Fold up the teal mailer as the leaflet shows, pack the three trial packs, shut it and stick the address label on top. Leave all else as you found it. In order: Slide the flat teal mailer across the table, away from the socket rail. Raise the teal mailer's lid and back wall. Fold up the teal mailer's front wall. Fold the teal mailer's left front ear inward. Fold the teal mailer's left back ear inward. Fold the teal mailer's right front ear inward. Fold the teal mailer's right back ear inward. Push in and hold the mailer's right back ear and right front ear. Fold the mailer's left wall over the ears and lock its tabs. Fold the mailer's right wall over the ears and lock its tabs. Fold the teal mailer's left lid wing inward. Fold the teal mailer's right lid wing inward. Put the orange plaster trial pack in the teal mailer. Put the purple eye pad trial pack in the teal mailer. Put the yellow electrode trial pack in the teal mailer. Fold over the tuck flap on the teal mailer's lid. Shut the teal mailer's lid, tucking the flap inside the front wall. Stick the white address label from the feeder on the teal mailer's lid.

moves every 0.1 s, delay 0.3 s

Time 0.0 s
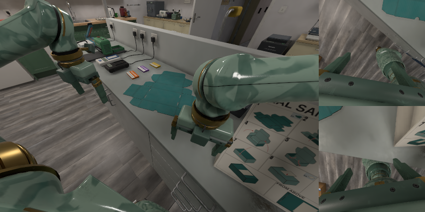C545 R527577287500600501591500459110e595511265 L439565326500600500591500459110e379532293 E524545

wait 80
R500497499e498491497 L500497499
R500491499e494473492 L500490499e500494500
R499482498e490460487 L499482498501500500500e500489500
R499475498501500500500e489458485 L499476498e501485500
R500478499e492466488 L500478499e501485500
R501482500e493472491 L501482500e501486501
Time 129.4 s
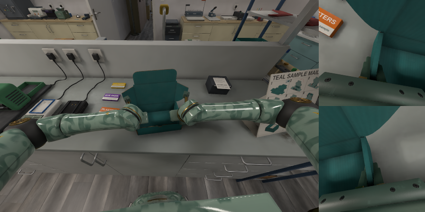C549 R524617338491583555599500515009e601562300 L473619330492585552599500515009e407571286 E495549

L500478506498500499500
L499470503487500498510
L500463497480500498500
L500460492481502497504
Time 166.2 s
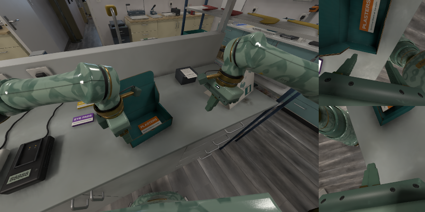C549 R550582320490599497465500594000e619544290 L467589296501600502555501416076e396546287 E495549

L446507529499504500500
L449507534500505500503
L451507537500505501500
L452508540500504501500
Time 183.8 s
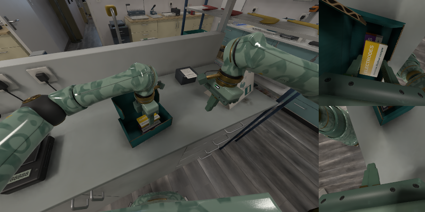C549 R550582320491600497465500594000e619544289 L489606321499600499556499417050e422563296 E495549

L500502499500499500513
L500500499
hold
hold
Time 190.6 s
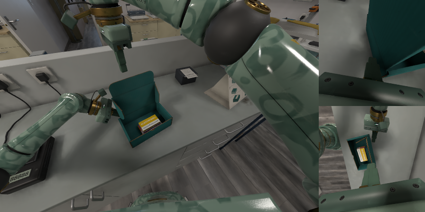C549 R471547332500600500444500583000e534514304 L460611331577562518522500403000e387584256 E495549

R500515500
R500512500
R500510499
R501509498
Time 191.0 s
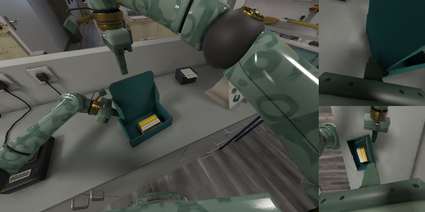C549 R471550332500600500444500583000e534517305 L460611331577562518522500403000e387584256 E495549

R504506494
R507506490
R509509487500500500500
R510512486
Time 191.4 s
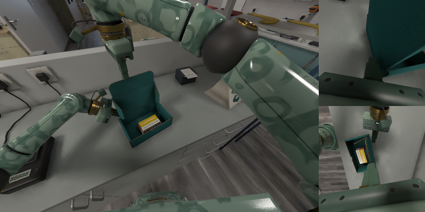C549 R470555332500600500444500583000e536520307 L460610331577562518522500403000e387584256 E495549

R510517485
R510524485 L500500501
R510530485
R510530485
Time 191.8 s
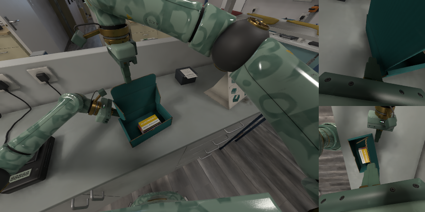C549 R474555328499600501444499583000e542520309 L460610331577562518522500403000e387584257 E495549

R509527486
R507527489
R502526497
R498521502
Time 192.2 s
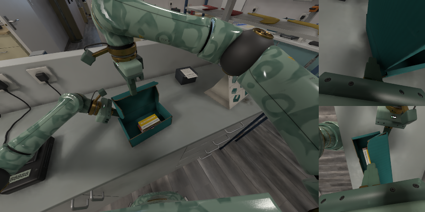C549 R478564321500600500444499583000e549525311 L460611331577562518522500403000e387584256 E495549

R499503501
R502483497
R500469499
R497465505500500500532e492479496
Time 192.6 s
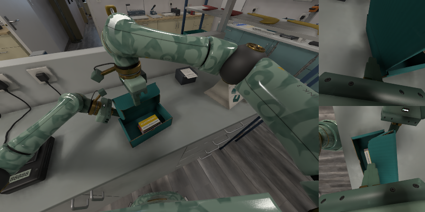C549 R480574319500600500444500583000e551532312 L460610331577562518522500403000e387584256 E495549

R491470514e485485495
R486480521500500500540e479490494
R481490528500500500532
R480498530
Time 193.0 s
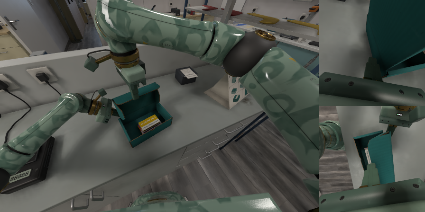C549 R479564320500600500444500583009e550525312 L460610331577562518522500403000e387584256 E495549

R487502519
R495502507
R500500501
hold
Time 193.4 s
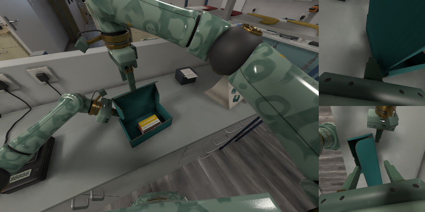C549 R472559330500600499444501583064e539523308 L460611331577562518522500403000e388584256 E495549

hold
hold
hold
hold
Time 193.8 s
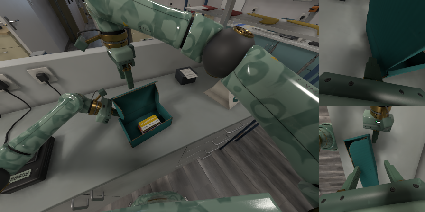C549 R471559332500600500444500583064e537523308 L460611331577562518522500403000e387584256 E495549

R501511498501500500500 L502500497
R502523497501500500497 L503500495
R503526496 L502499495
R503524496500500500491 L501499498
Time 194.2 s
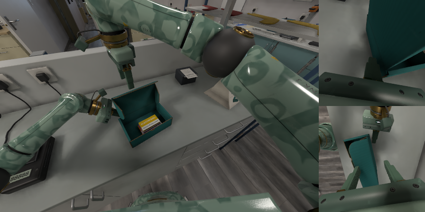C549 R471560332500600500444500583064e537525308 L460611331577562518522500403000e387584256 E495549

R504521494
R506518491500500500488
R510516485
R514515479501500501500
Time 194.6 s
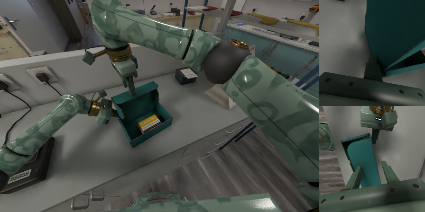C549 R472569331500600501444500583052e540530310 L461611330577562518522500403000e387584255 E495549

R515516477503500502500
R514518478505500503504
R512521481509500506500
R511523484513500509500e527528502
